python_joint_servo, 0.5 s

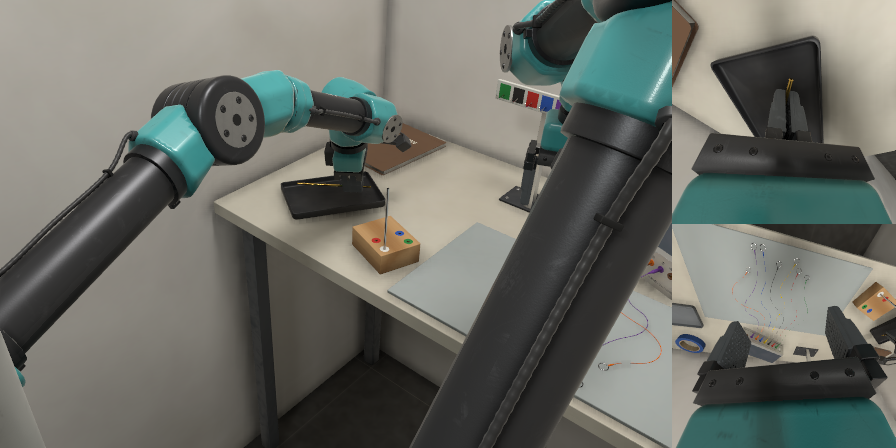R joints -6 20 106 -24 58 19, 562 -306 259, 0 0 -100, 0 100 0, 94. L joints -13 73 48 -27 54 127, 868 77 32, 21 -1 -98, -96 -18 -21, 3. Camera -180 -259 676, 78 28 -56, 34 -94 1
right.servo_j([-0.107, 0.348, 1.852, -0.412, 1.020, 0.339])
right.gripper.move(0.094)
left.servo_j([-0.234, 1.278, 0.831, -0.467, 0.944, 2.209])
left.gripper.move(0.003)

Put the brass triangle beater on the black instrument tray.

left.servo_j([-0.232, 1.288, 0.833, -0.484, 0.937, 2.224])
left.gripper.move(0.000)
